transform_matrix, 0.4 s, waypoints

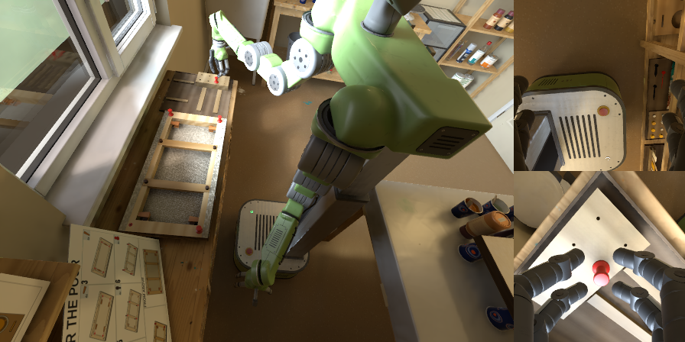R 433 -649 873, 0 0 -100, -71 70 0, 26, tips 19 -21 147, 18 21 147, -18 20 146, -18 -20 146. L 148 348 572, 0 0 -100, 99 -11 0, 126, tips 18 74 147, 18 -74 147, -18 -74 147, -18 74 147. Base. Camera 279 508 1636, -9 -57 -82, -99 -5 14
right matrix: -0.703 -0.712 -0.004 0.433 -0.712 0.703 0.001 -0.649 0.002 0.004 -1.000 0.873; gripper: 0.026; thumb: 0.019 -0.021 0.147; index: 0.018 0.021 0.147; middle: -0.018 0.020 0.146; ring: -0.018 -0.020 0.146
left matrix: 0.113 0.994 -0.001 0.148 0.994 -0.113 0.003 0.348 0.003 -0.001 -1.000 0.572; gripper: 0.126; thumb: 0.018 0.074 0.147; index: 0.018 -0.074 0.147; middle: -0.018 -0.074 0.147; ring: -0.018 0.074 0.147
base: 0.000 0.000 0.000

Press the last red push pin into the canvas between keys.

right matrix: -0.707 -0.707 0.000 0.433 -0.707 0.707 0.002 -0.647 -0.001 0.001 -1.000 0.839; gripper: 0.025; thumb: 0.019 -0.020 0.147; index: 0.018 0.020 0.147; middle: -0.018 0.021 0.147
